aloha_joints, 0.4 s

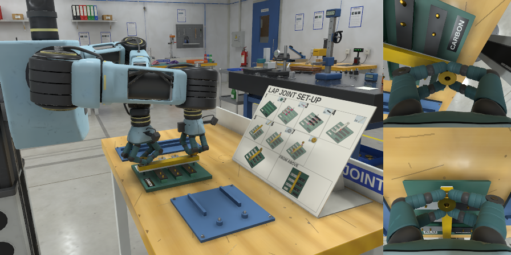R joints 83 6 -98 80 85 -80 163, 455 40 50, 0 0 -100, 2 -100 0, 2, tips 19 -9 108, 19 9 108, -19 7 108, -19 -9 108. L joints 99 22 -116 129 -97 67 -56, 280 39 49, -1 0 -100, -95 -30 1, 0, tips 19 7 108, 19 -7 108, -19 -9 108, -19 10 108. Torso joints 673. Base. Camera 81 -839 425, 37 89 -28, 92 -39 -2
[1.736, 0.381, -2.027, 2.255, -1.700, 1.168, -0.969, 0.00, 0.019, 0.007, 0.108, 0.019, -0.007, 0.108, -0.019, -0.009, 0.108, -0.019, 0.010, 0.108, 1.453, 0.111, -1.709, 1.388, 1.480, -1.402, 2.842, 0.02, 0.019, -0.009, 0.108, 0.019, 0.009, 0.108, -0.019, 0.007, 0.108, -0.019, -0.009, 0.108, 0.673, 0.000, 0.000, 0.000]

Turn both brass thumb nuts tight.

[1.779, 0.369, -2.055, 2.262, -1.681, 1.135, -1.609, 0.00, 0.019, 0.005, 0.106, 0.019, -0.002, 0.104, -0.019, -0.005, 0.105, -0.019, 0.005, 0.105, 1.455, 0.111, -1.707, 1.387, 1.482, -1.405, 2.775, 0.06, 0.019, -0.013, 0.108, 0.019, 0.012, 0.108, -0.019, 0.010, 0.108, -0.019, -0.012, 0.108, 0.672, 0.000, 0.000, 0.000]
